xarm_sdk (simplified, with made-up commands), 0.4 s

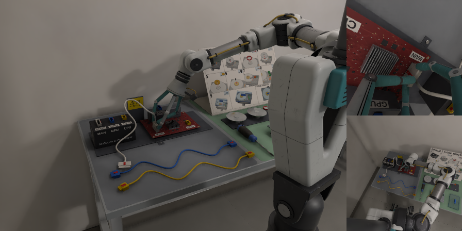R 625 14 38, 8 44 -89, 13 88 45, 41, tips 0 19 187, 26 19 201, -25 18 201. Base. Camera -228 540 607, 73 -50 -47, -57 -82 1
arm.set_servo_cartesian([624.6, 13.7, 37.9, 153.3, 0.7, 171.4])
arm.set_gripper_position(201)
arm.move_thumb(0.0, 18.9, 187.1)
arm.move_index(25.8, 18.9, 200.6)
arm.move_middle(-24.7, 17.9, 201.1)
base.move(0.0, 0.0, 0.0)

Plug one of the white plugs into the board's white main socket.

arm.set_servo_cartesian([624.4, 11.8, 39.3, 153.4, 0.7, 171.4])
arm.set_gripper_position(384)
arm.move_thumb(0.0, 40.9, 171.1)
arm.move_index(39.5, 26.7, 199.7)
arm.move_middle(-42.9, 28.9, 200.1)
base.move(0.1, -0.3, 0.0)
